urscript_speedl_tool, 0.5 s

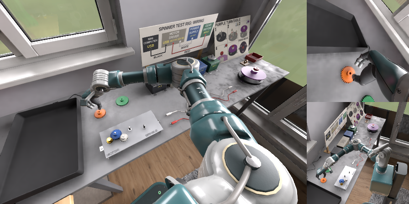R -307 502 384, -1 100 0, -94 -1 33, 29, tips 15 25 124, 24 68 125, 6 69 125, -10 40 66, -22 39 59. Base. Camera 554, 0 77 64, 100 0 0

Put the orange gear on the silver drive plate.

speedl(in_tool([0.009, -0.012, 0.011, 0.00, 0.00, 0.00]), a=5)
rq_move(178)
set_thumb([0.000, 0.000, 0.000])
set_index([0.000, 0.000, 0.000])
set_middle([0.000, 0.000, 0.000])
set_ring([0.000, 0.000, 0.000])
set_little([0.000, 0.000, 0.000])
set_base([0.000, 0.000, 0.000])
